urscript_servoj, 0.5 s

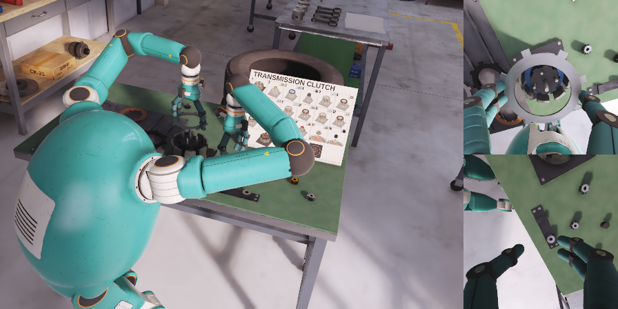R joints 114 71 -59 124 113 -100 75, 380 -153 171, 1 0 -100, 99 13 1, 52, tips 0 -35 145, 12 34 146, -12 35 147. L joints 123 63 -71 116 -68 94 0, 407 104 161, 0 -1 -100, 14 -99 1, 112, tips 0 68 146, 12 -61 146, -12 -60 146. Torso joints 414. Base. Camera -438 -933 945, 59 57 -57, 73 -68 8
servoj([1.9939, 1.2326, -1.0311, 2.1576, 1.9682, -1.7481, 1.3085]) # right
rq_move(150) # right
set_thumb([0.000, -0.035, 0.145]) # right
set_index([0.012, 0.034, 0.146]) # right
set_middle([-0.012, 0.035, 0.147]) # right
servoj([2.1382, 1.1002, -1.2478, 2.0223, -1.1919, 1.6339, -0.0038]) # left
rq_move(30) # left
set_thumb([0.000, 0.068, 0.146]) # left
set_index([0.012, -0.061, 0.146]) # left
set_middle([-0.012, -0.060, 0.146]) # left
set_torso([0.414])
set_base([0.000, 0.000, 0.0000])

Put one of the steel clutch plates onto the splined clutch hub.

servoj([1.9953, 1.2338, -1.0297, 2.1581, 1.9694, -1.7485, 1.3087]) # right
set_index([0.012, 0.035, 0.146]) # right
servoj([2.0710, 1.0559, -1.2953, 2.0731, -1.2860, 1.5497, 0.0521]) # left
rq_move(59) # left
set_thumb([0.000, 0.052, 0.149]) # left
set_index([0.012, -0.048, 0.148]) # left
set_middle([-0.012, -0.047, 0.148]) # left
set_base([0.000, 0.000, -0.0003])
